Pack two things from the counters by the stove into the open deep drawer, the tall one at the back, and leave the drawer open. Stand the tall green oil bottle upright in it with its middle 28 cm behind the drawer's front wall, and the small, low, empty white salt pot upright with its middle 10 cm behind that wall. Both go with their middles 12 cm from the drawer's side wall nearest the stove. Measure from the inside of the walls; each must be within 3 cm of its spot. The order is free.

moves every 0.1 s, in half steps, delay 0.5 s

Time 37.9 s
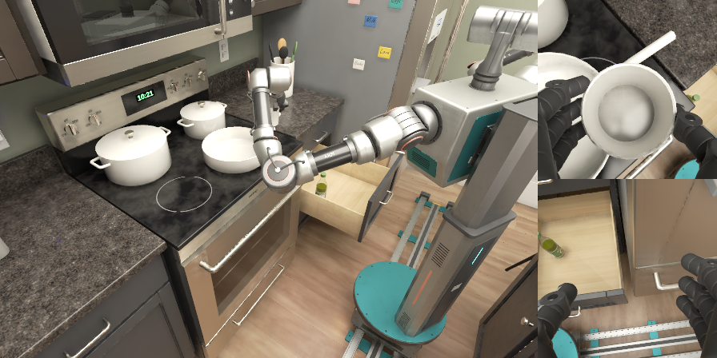C538 R696670604446571545564500577099t500441645i523558647m500557646r477557647e779567553 L499638534486578561598500522075t500548645i523457646m500455647r477460646e507640429

L584540546498512500500e513544559
L588544547500514500500
L590546545500514500500
L591544541500514500500
L589544537500512500500
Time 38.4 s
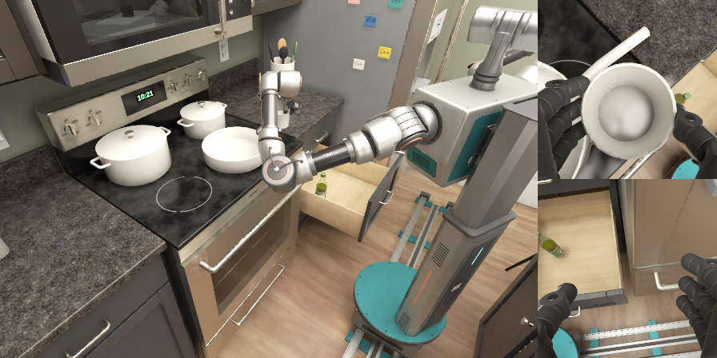C538 R696670604446571545564500577099t500441645i523558647m500557646r477557647e779567553 L512645542490578562599501516075t500548645i523457646m500455647r477460646e508644435

L592544533498512498500e528542551
L594546530498514498500e532544550
L593546525500514500500e534540542
L594546519500514500500e534538538
L596548510498514500500e535538532
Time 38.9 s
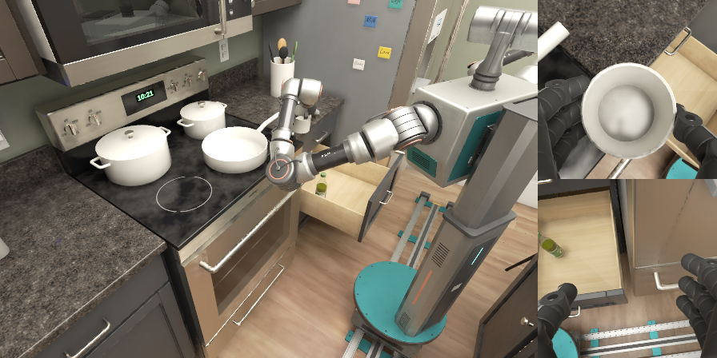C538 R696670604446571545564500577099t500441645i523558647m500557646r477557647e779567553 L536658554497579562600501503075t500548645i523457646m500455647r477460646e512655450

L597548504498514500500
L596550497500514500500
L593552491500512498500
L589558488498512498500
L583568489498514500500e541540497
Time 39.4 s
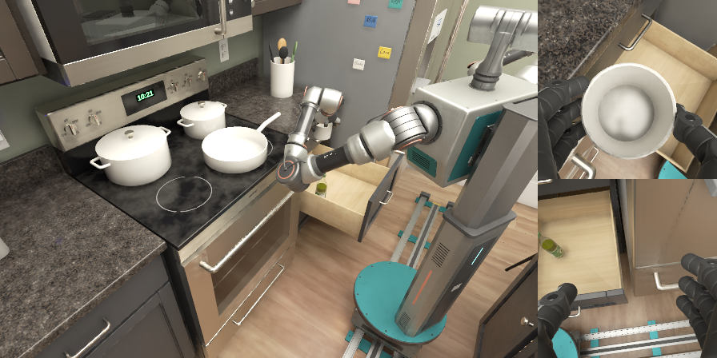C538 R696670604446571545564500577099t500441645i523558647m500557646r477557647e779567553 L562671561505579561600501491075t500548645i523457646m500455647r477460646e521666463

L572578492500516500500e541540486
L564584494500514500500
L551592496498514500500
L543598499498514500500
L530604501500514500500
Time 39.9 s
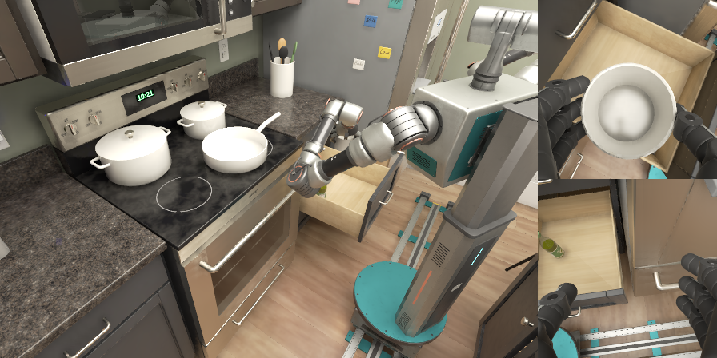C538 R696670604446571545564500577099t500441645i523558647m500557646r477557647e779567553 L588686560512580559598501479075t500548645i523457646m500455647r477460646e531676468

L520606501500512500500e521520471
L514606500498510500500e522518475
L514606500498510500500e519516483
L511608498500510500500
L507608497500506500500
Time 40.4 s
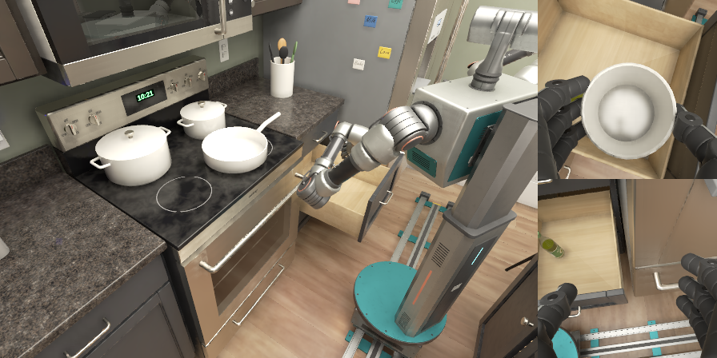C538 R696670604446571545564500577099t500441645i523558647m500557646r477557647e779567553 L603712559520581556594501466075t500548645i523457646m500455647r477460646e540685464

L505608495498504500500
L503608492496504501500
L500608490
L496608487498500502500
L496604487498500502500
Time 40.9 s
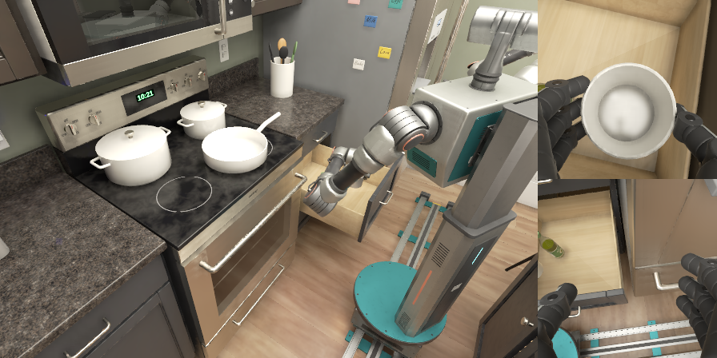C538 R696670604446571545564500577099t500441645i523558647m500557646r477557647e779567553 L608742559525581553590500456075t500548645i523457646m500455647r477460646e546690459

L496596489498498502500e534514514
L497578491498498502500e532512513
L499558496e524508516
L498540498
L500528500
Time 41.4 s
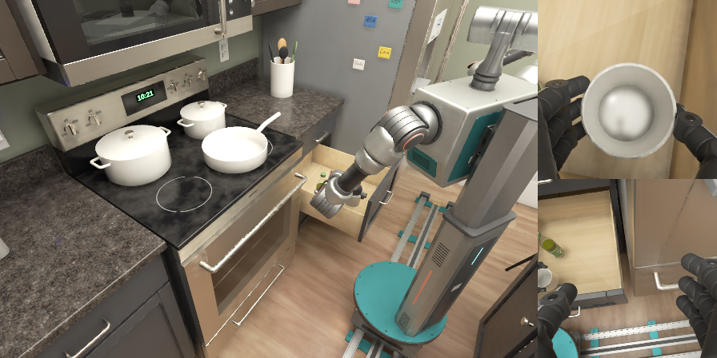C538 R696670604446571545564500577099t500441645i523558647m500557646r477557647e779567553 L609772556526583550589500454075t500548645i523457646m500455647r477460646e553693460

L498514500
L498506500
hold
hold
L498504500t500493500i500504500m500504500r500503500
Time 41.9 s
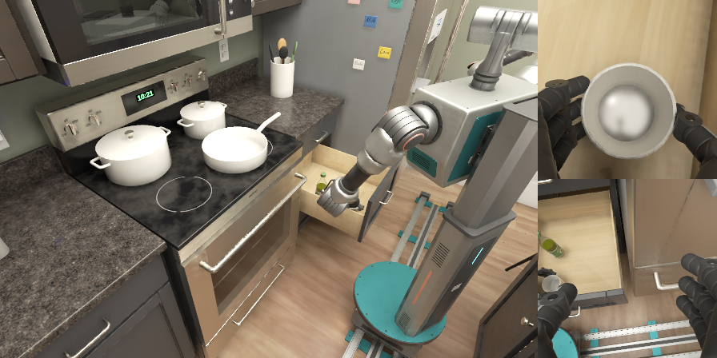C538 R696670604446571545564500577099t500441645i523558647m500557646r477557647e779567553 L609789555525584549589500455075t500548645i523457646m500455647r477460646e560696464

L498500500t500499500i500500501m500500501r500500501
L498498500t500501500i500499500m500499500r500499500
L498494500t500501500i500498500m500498500r500498500
L498480500t500502500m500498499r500498499
L500462502t500503500i500497500m500497500r500497500
L498442502t500509500i500491500m500492500r500488500
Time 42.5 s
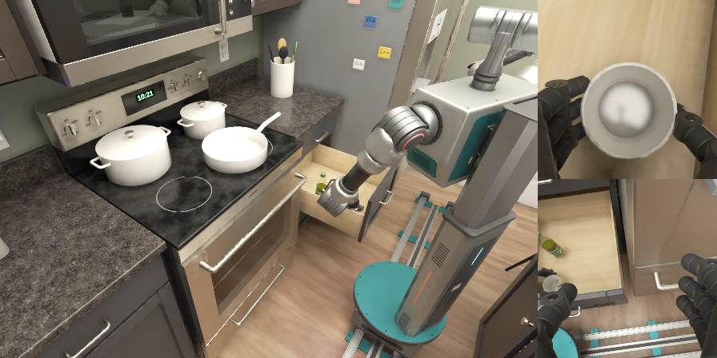C538 R696670604445571545564500577099t500441645i523558647m500557646r477557647e779567553 L609790555525583549589500455076t500548645i523457646m500455647r477460646e560696465

L498424502t500515500i500486500m500487500r500483500
L494412501t500511500i500487500r500485500
L492404501t500506500
L488402498502498498500t500501500
L485402495502496498500e470486475
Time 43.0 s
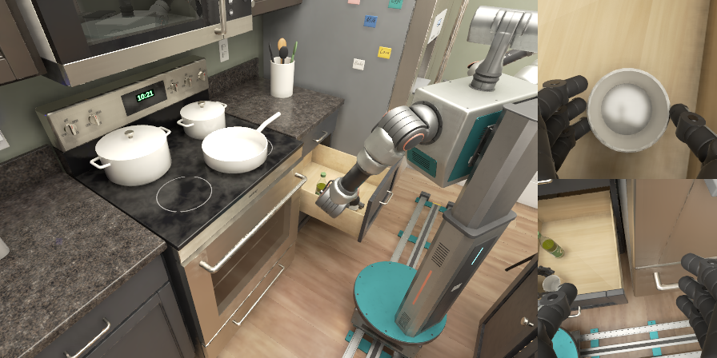C538 R696670604445571545564500577099t500441645i523558647m500557646r477557647e779567553 L609783555525584549589500455082t500551645i523454647m500452647r477457646e559695463

L483404491502496498500
L480404487504496499500
L474406484505494497500
L471408481505492497500
L469408479507492497500
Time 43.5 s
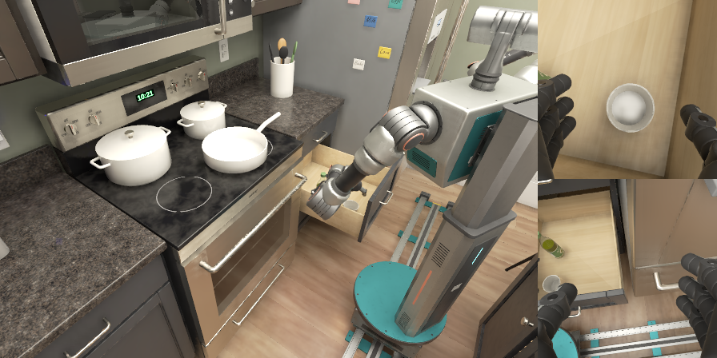C538 R696670604445571545563500577099t500441645i523558647m500557646r477557647e779567553 L606758554524583550590500456105t500562645i523440647m500440647r477440647e549692457

L467410476507492497500
L465412476507492497500
L467412476507492497500e468470470
L471420479507492497500e472474473
L475434482507494497500
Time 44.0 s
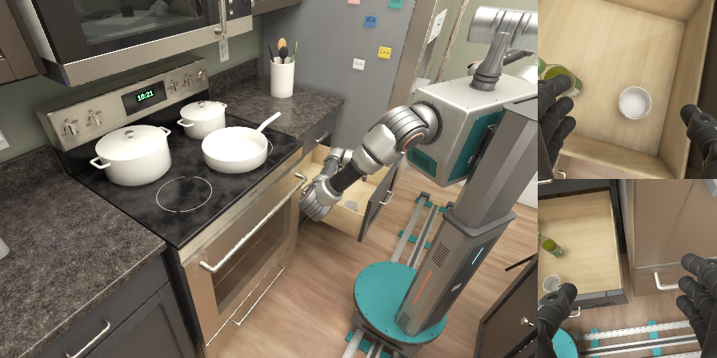C538 R696670604445571545563500577099t500441645i523558647m500557646r477557647e779567553 L599732550523580555592500461105t500562645i523440647m500440647r477440647e540686450

L480452487504496499500
L487468492502496498500
L494484497
hold
hold
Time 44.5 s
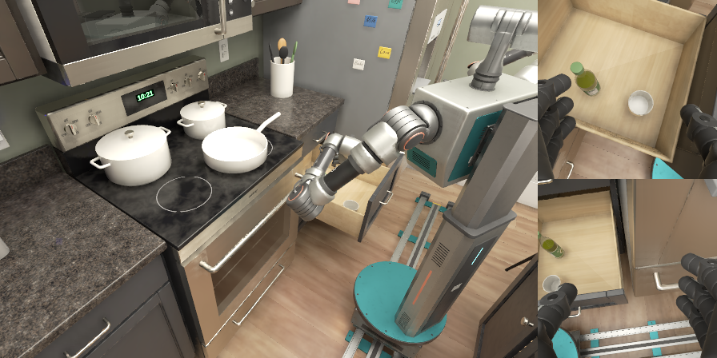C538 R696670604445571545563500577099t500441645i523558647m500557646r477557647e779567553 L591708544520576562595500469105t500562645i523440647m500440647r477440647e530678442

hold
hold
hold
hold
hold
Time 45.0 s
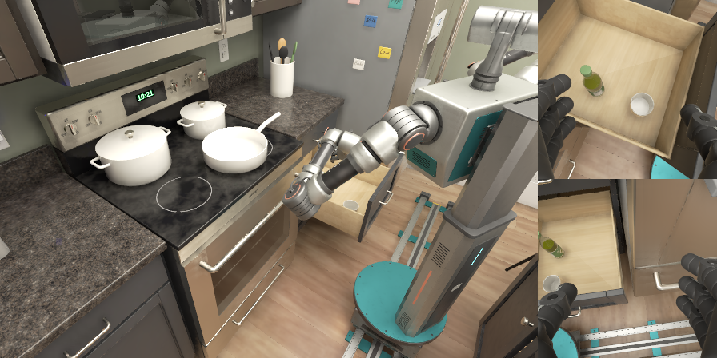C538 R696670604445571545564500577099t500441645i523558647m500557646r477557647e779567553 L588702542520575564596500471105t500562645i523440647m500440647r477440647e527674440

hold
hold
hold
hold
hold
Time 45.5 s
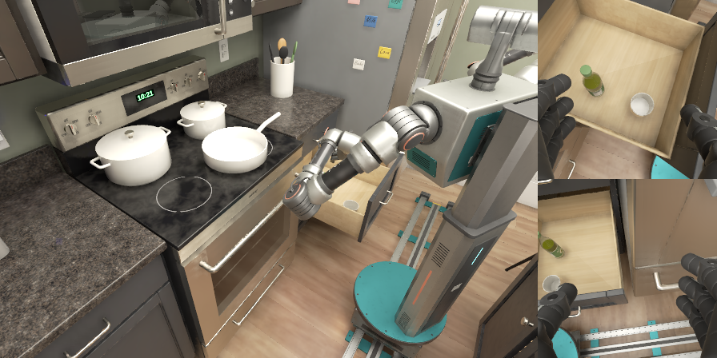C538 R696670604446571545564500577099t500441645i523558647m500557646r477557647e779567553 L588702542520575564596500471105t500562645i523440647m500440647r477440647e527674440

done
